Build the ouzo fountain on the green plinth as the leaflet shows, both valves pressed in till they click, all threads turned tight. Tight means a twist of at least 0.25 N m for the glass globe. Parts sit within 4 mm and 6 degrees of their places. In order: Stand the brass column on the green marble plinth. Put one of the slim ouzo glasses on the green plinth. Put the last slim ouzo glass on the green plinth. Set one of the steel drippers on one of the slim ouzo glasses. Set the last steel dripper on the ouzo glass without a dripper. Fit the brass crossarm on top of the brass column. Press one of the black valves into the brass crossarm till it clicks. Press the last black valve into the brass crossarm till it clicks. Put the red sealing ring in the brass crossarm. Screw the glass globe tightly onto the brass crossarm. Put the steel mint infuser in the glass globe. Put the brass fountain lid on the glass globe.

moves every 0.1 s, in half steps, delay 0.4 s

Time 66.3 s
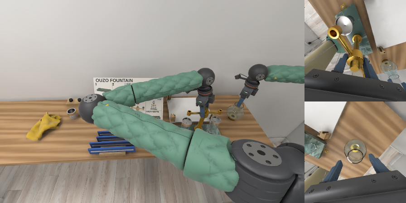C544 R647666423500600500566500575080e767599387 L580656390521597484558501581046e452611352

hold
hold
hold
L501490496
L501478496
L503460497
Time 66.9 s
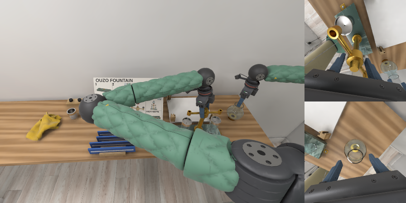C544 R647666423500600500566500575080e767599387 L580656390521596484558501581059e452611352

L502444498
L496438499502498500487
L482448500500496500500
L459458499500492500500
L436464502500488500500e467472439
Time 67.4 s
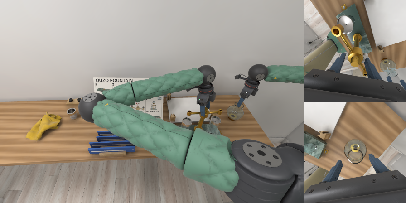C544 R647666423500600500566500575080e767599387 L580651389521596484558501581059e452610352

L413466503502486500500
L398468505502482502500
L393474502500480502500
L392476504500478502500
L390482506502476502500
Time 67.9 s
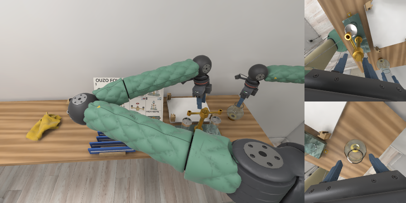C544 R646666423500600500566500575080e767599387 L569640390522597486552501585046e447604344

L390486506502474502500
L386488507502474502500
L388492505500474502500
L388496505499472504500e491486424
L388500505501472504500e495490431
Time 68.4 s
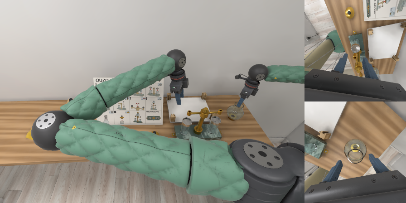C544 R647666423500600500566500575080e767598387 L537634392523597492532500595046e435594309

L388502505502472502500e498492436
L390504506502470502500
L388510507501470504500
L390512508499470504500
L389514510500468502500
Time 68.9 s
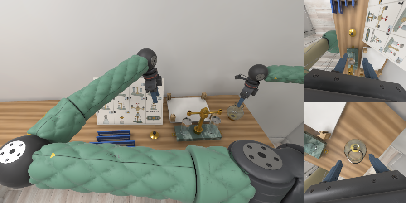C544 R647666423500600500566500575080e767599387 L511634394523597497511501599046e433590290

R502498498 L391518512502468502500
L390520514501470504500
L392522514499470504500e500504500
L391524518499468504500
L394528523499468504500
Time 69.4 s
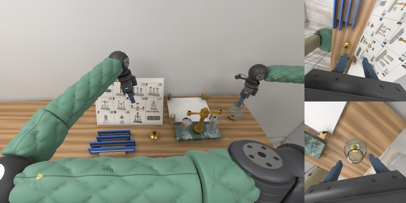C544 R647666423500600500566500575080e767599387 L481638397522598503483501598046e433586274

L396530525499468504500
L397532530499468504500
L400534535502470502500
L399536538502470502500
L402538541499470504500
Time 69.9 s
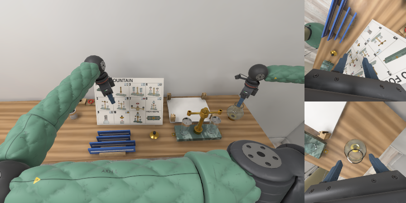C544 R647666423500600500566500575080e767599387 L452645402518598507456501590046e434585271

L407540548499470504500
L412540554499472504500
L413542558500472502500
L418544561500472502500
L422544564500474502500
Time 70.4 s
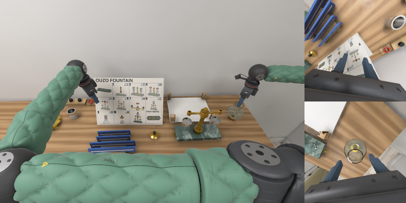C544 R647666423500600500566500575080e767599386 L426655412514598511433501575046e433586279

L425544569499476504500
L427544569499476504500
L430546572500478502500e525546623
L434548573500478502500
L442542573502480502500
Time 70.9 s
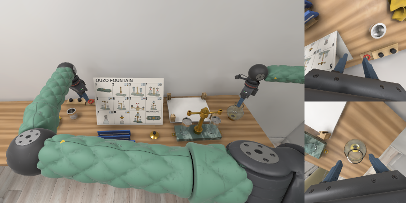C544 R647666423500600500566500575080e768599386 L403667428510599512417502556046e433593297

L453540563500484502500
L464532549500490502500
L480522534502494502500
L490512518502496502500
hold
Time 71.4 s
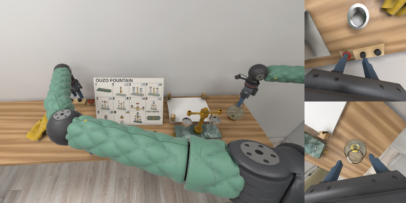C544 R647666423500600500566500575080e768599386 L385680446507599513408501539046e439604324

hold
hold
L504496499
L504504499
L504518499500500502500
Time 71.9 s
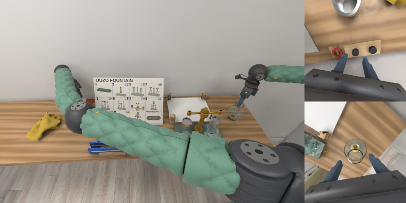C544 R647666423500600500566500575080e768599386 L380685452506599513406501535046e445609339

L504532499
L505546497
L503542497502500502469
L504522499
L503502497
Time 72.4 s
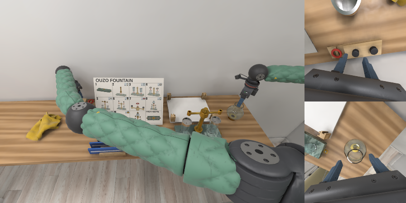C544 R647666423500600500566500575080e768599386 L380688453505599513406500535046e445610339

hold
hold
hold
L502496498500500500490
hold
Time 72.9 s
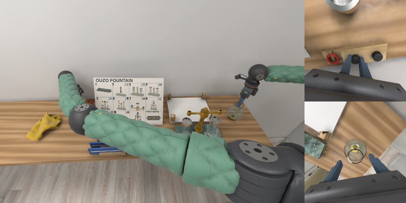C544 R647666423500600500566500575080e768599386 L380696452504599513406499535022e446613340

hold
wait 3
L503494495
L504494493
hold
hold
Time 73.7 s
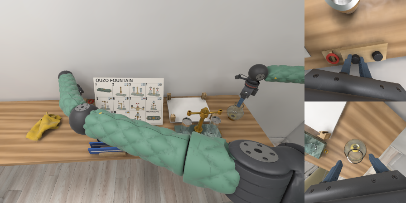C544 R647666423500600500566500575080e768599386 L380696453504599513406499535022e447613341

hold
L502482498
L502466498
L503442495500502500500
L506426491500506500500
L516408477500514500500e489468483
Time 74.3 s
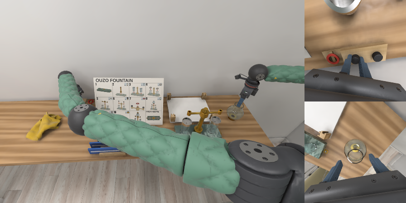C544 R647666423500600500566500575080e768599386 L380696452504599513406499535022e446613340

L531404464500520498500
L543408446500526498500
L556424435500528500500
L566434429500532500500
L574444427500534498500
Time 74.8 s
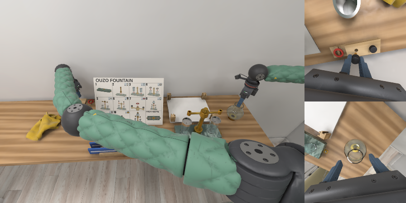C544 R647666423500600500566500575080e768598386 L382682451505599513408499540022e443607334

L582452426498534498500
L587456425498536498500
L592460431498538498500e490484434
L593464433500540498500e493490441
L598470438500540500500
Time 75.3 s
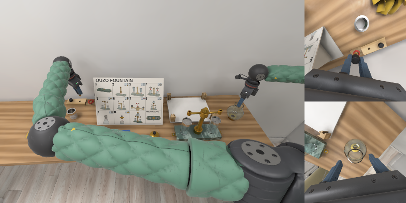C544 R647666423500600500566500575080e768598386 L396663435507599512421499562022e435596309

L598472447500538500500
L601476453498540498500
L602476460498540498500
L605476464498540498500
L601478470500540500500
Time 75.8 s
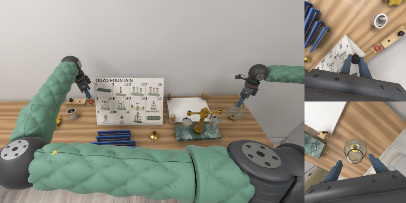C544 R647666423500600500566500575080e768599386 L419654418511599509446498584022e433590287

L605480473500540500500e499506504
L606482475500540498500e499510512
L605482479500540498500
L607484481500540498500
L606484483498540500500
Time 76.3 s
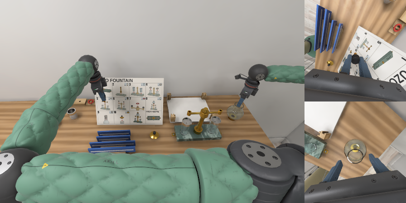C544 R647666423500600500566500575080e767599386 L444649408513599504478499598022e433587279

L606486483498538500500
L608486486500538500500
L608486486500538498500
L612486487500540498500
L612488485500540500500
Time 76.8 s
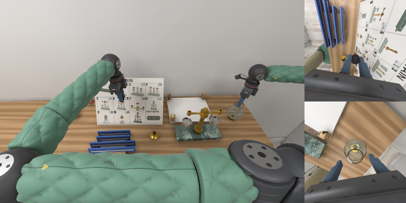C544 R647666423500600500566500575080e767599387 L474645403513599498518499598022e433588282

L613490483500538500500
L615490483500536498500
L615490481500536498500
L614492479500536500500
L614494477500534500500
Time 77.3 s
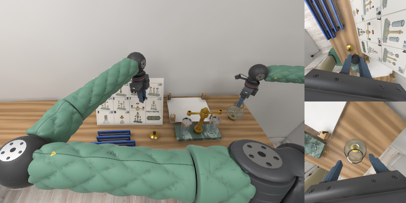C544 R647666423500600500566500575080e767599387 L502642399512599494550499586022e433591294

L612494476500530500500e517522596
L613496472498528500500e520518599
L609496472500526498500
L596500473500522498500
L579502477500518500500
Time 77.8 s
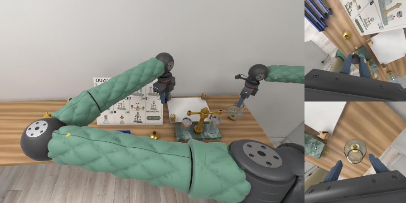C544 R647666423500600500566500575080e767599387 L528641395510599491573499569022e435595309

L560506481
L538506488500504500500
L520502492
L507498495
hold
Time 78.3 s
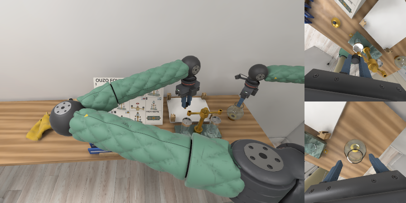C544 R647666423500600500566500575080e767599387 L555642389508599489587499550022e442600334

hold
hold
hold
L502498498
hold
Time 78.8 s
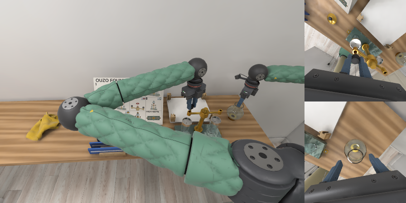C544 R647666423500600500566500575080e767599387 L559643388508599489587499549022e443601336

L502498498
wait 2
L501502496
L499506496498500500500
L499512496
L500516498
L502518498
L502518498
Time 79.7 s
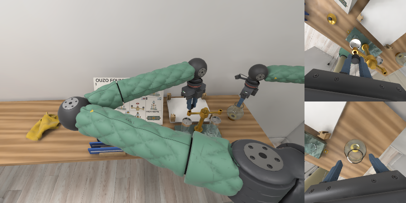C544 R647666423500600500566500575080e767599387 L559643388508599489587499550022e443601336

L503518497
L503518497
L503520497
L503524497
L505526497
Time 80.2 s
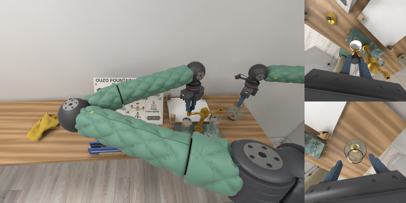C544 R647666423500600500566500575080e767599387 L558648388508599488587499550022e443602336

L504520499
L505520497
L507520497
hold
hold
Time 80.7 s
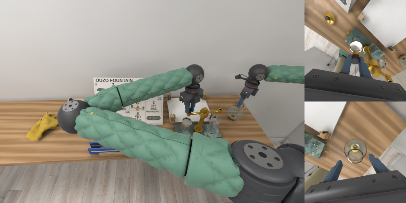C544 R647666423500600500566500575080e767599387 L558651388508599488587499550022e443603335

hold
L507510497
L507500497
L505494497
L505490497502500500514
L503488495
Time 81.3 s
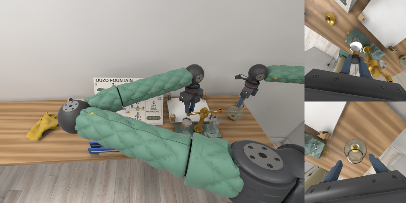C544 R647666423500600500566500575080e767599387 L558651388508599488587499550022e443603335

hold
hold
L502496498
L502486498
L500470498500500500510
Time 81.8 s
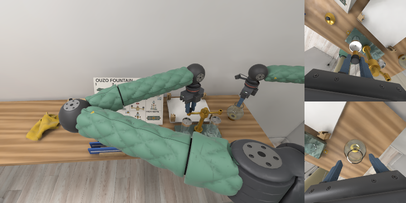C544 R647666423500600500566500575080e767599387 L558650388507599488587499549036e443603336

L492454498500496500500
L480444497500490500500
L453444498498482500500
L425452497498476500500
L402462498498470500500
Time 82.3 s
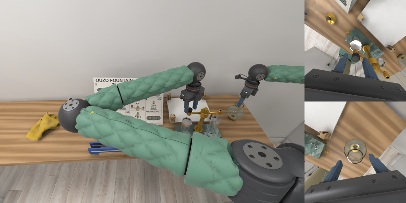C544 R647666423500600500566500575080e767599387 L558647388508599488587499549046e443602336

L393472500500466500500
L390484504500464500500
L392490504498462500500
L396496505498462500500
L398498507500460500500
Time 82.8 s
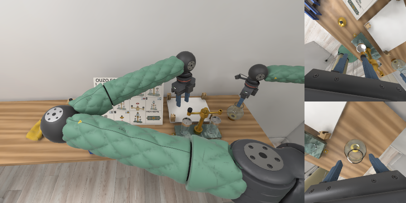C544 R647666423500600500566500575080e767599387 L543635388510599489577499564046e437596319

L399502510500460500500
L403504511500460500500e496494444
L408508510500462500500e500496455
L409510512500462498500e501496461
L413512513500462500500e502494474
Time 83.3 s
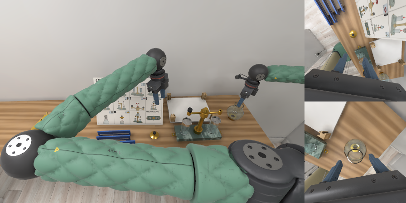C544 R647666423500600500566500575080e767599387 L515633390515599492551499586046e433590292

L415512513500462500500e501498478
L414512515500460500500
L416514516500460498500
L418516518500460500500
L420516517500462500500
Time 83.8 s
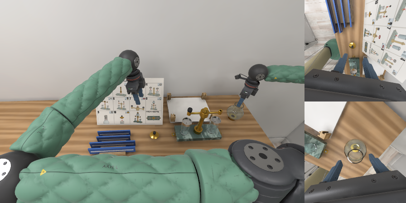C544 R647666423500600500566500575080e767599387 L488636393518598498515499599046e433588275

L420518519502462500500
L422518519502462500500
L423520521500462498500
L421520523500460498500e497512520
L420522525502460500500
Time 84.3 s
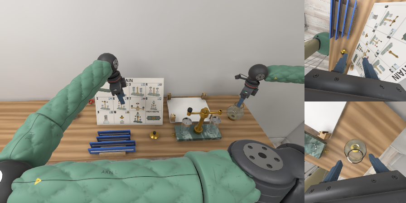C544 R647666423500600500566500575080e767599387 L468641398519598503483500599046e434586271

L422520525502462500500
L422524525502462500500
L422524527502460500500
L422524529502460500500
L421524533502460500500
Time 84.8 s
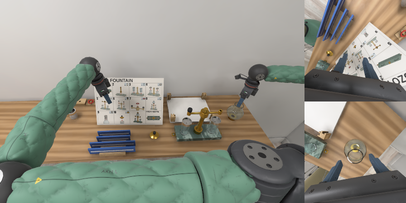C544 R647666423500600500566500575080e767599387 L447647404518598510450500587046e434587271

L425526534502462500500
L420528535502460500500
L422528538502462500500
L421528539502460500500
L422530544502462500500
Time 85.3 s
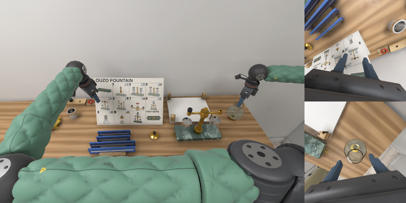C544 R647666423500600500566500575080e767599386 L426654412514598517423500564046e433587277

L420532545502462500500
L419534549502462500500
L417534551502460500500
L418536555503462503500
L417538559503464503500
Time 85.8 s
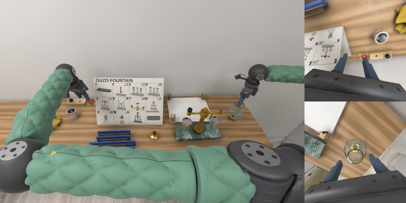C544 R647666423500600500566500575080e768599386 L405663423508597522406500534046e433591289

L419540559502464502500
L423540560502466500500e534544637
L434538555502472502500e541544635
L444528547503478503500e544542629
L464526531502484502500
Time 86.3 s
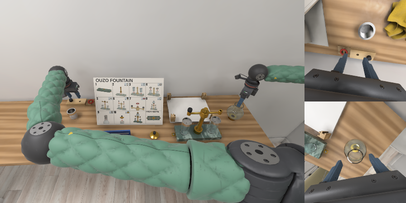C544 R647666423500600500566500575080e768599386 L383673437500597525400500500046e435598309

L480518516502490502500
L493508505
hold
hold
L504494499
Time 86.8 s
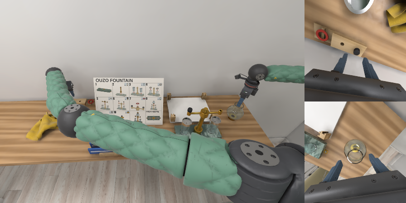C544 R647666423500600500566500575080e768599386 L366684450495597525403501477046e443607335

L504496499498500500500
L504500499492500498500
L506502499488500497500
L508510500484500496500
L507520495484500496500
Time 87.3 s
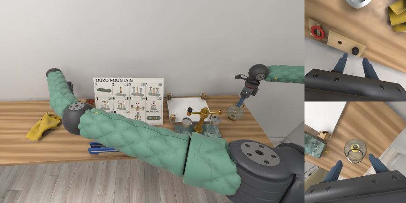C544 R647666423500600500566500575080e768599386 L364685451493597525403500475046e444608337

L510536494488500497500
L508542492494500499469
L510530492
L514510491
L511494486
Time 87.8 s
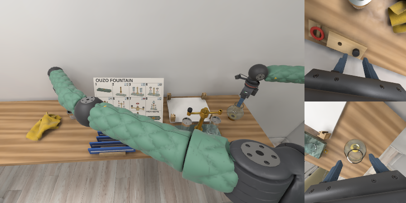C544 R647666423500600500566500575080e768599386 L365689452496599515403500475046e451611350

hold
hold
hold
L512492491502500502490
hold
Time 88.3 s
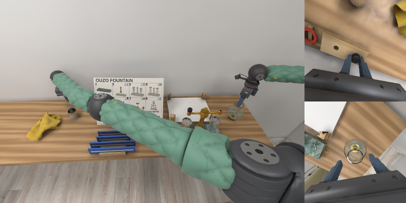C544 R647666423500600500566500575080e768599386 L364696452497599513403501475022e457616359

hold
hold
hold
L512480492
L510464492
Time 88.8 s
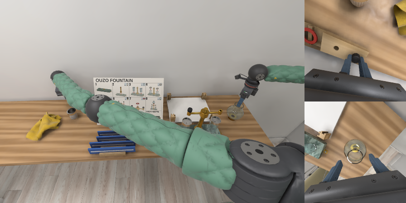C544 R647666423500600500566500575080e768599386 L365696452496599513403500475022e455616356

L509442490
L511426488500498500500
L517418479500496500500
L528422469500494498500e471464446
L541424456502492498500e461460421
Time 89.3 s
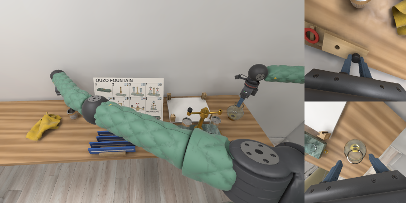C544 R647666423500600500566500575080e768599386 L365692452496599513403500475022e452612351

L556426443502492500500
L568430434500492500500
L578442430500490498500
L583450433498490498500
L587454434498490498500
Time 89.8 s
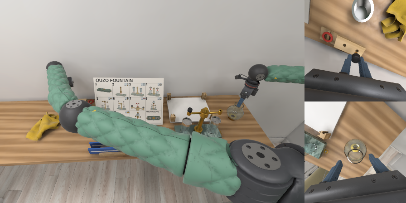C544 R647666423500600500566500575080e768598386 L371673445495599513405499470022e439600326

L588460438500490498500
L592462439500488498500
L595464444498488498500
L600466447498488498500e497494450
L601468453500488498500e499498459
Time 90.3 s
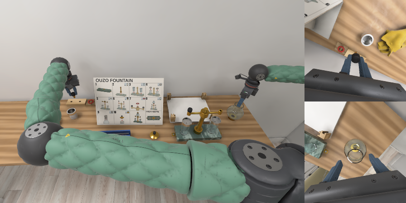C544 R647666423500600500566500575080e768599386 L389661430494599513407499463022e434595302

L604468458500488498500e500500465
L609470463498488498500
L607472471498488498500
L609472480500486498500
L613470483500486500500
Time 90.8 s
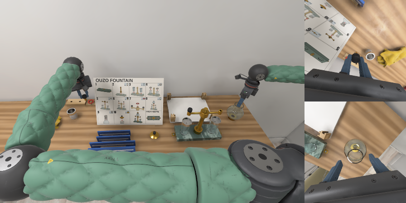C544 R647666423500600500566500575080e768599386 L413653416493599513412499453022e433591282

L612470487498486500500
L615472491498486498500
L612474497500486498500e497510538
L613474499500486500500e498512547
L615474500500486500500e499510557
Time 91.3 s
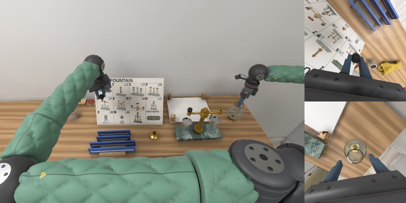C544 R647666423500600500566500575080e767599386 L441646409491599512418500443022e433590276

L613476501500488498500e500508564
L616476504500488498500
L612474503500486500500
L612476503498486500500
L612478505498486500500
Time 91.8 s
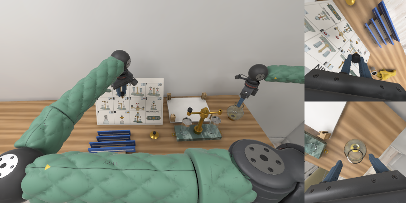C544 R647666423500600500566500575080e767599387 L470640408490599510426499433022e433591283

L614478505500486500500
L612480503500486498500
L615480500500488498500
L615480498500488500500
L615482498500488500500e530506611
